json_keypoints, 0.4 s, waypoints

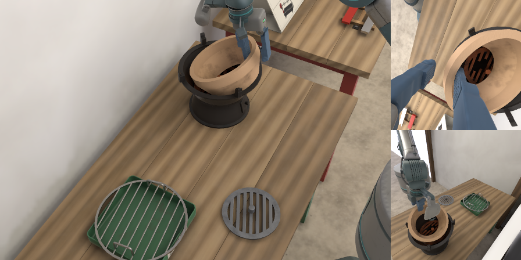R 653 -31 252, -19 -8 -98, 89 40 -21, 40. Camera -1 787 1218, 46 -42 -78, -70 -72 -3
{"arm": {"points": [676.6, -21.1, 369.8, 626.5, -42.7, 258.8, 679.9, -18.8, 246.2]}}

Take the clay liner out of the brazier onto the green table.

{"arm": {"points": [670.7, -24.6, 323.1, 621.5, -45.3, 211.5, 674.9, -21.2, 199.5]}}
